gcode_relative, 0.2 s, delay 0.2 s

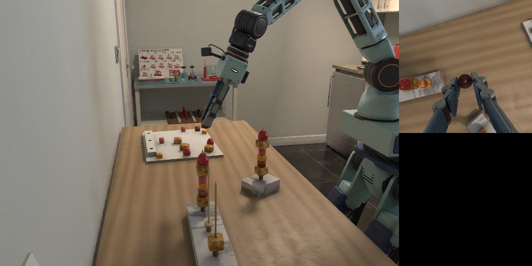R 628 79 244, 42 -1 -91, -1 -100 0, 25. Base. Camera 793 1010 504, -14 -94 -31, -99 15 -1

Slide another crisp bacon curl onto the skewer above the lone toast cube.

G91 G1 X5.0 Y53.0 Z8.4 A0.0 B0.0 C0.0 S23.5
